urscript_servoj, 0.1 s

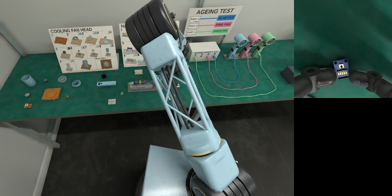R joints -44 53 -44 101 45 40 20, 752 130 11, 11 -9 -99, 75 -65 14, 17, tips 0 -22 158, 30 113 166, 0 18 160, -30 112 167. Torso joints 457. Camera 9 216 796, 54 10 -83, 18 -98 0
servoj([-0.7718, 0.9214, -0.7678, 1.7555, 0.7799, 0.6971, 0.3520])
rq_move(227)
set_thumb([0.000, -0.022, 0.158])
set_index([0.030, 0.113, 0.166])
set_middle([0.000, 0.018, 0.160])
set_ring([-0.030, 0.112, 0.167])
set_torso([0.457])

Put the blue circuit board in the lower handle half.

servoj([-0.7743, 0.9173, -0.7714, 1.7558, 0.7763, 0.7010, 0.3545])
rq_move(252)
set_thumb([0.000, -0.020, 0.157])
set_index([0.030, 0.111, 0.167])
set_middle([0.000, 0.016, 0.159])
set_ring([-0.030, 0.111, 0.167])
